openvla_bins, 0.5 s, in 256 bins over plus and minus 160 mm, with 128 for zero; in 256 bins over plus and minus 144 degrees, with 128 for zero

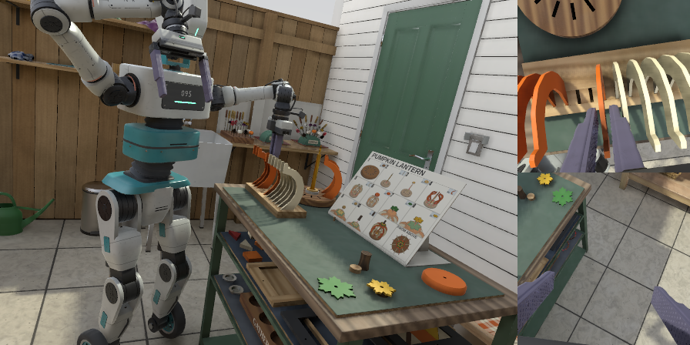R -190 -205 954, 19 97 -15, -74 4 -68, 128. L 57 -45 1428, -16 96 24, 37 28 -88, 16. Base. Camera 459, 16 -96 -24

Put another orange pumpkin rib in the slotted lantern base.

128 128 128 128 128 128 255 128 128 128 128 128 128 0 128 128 128
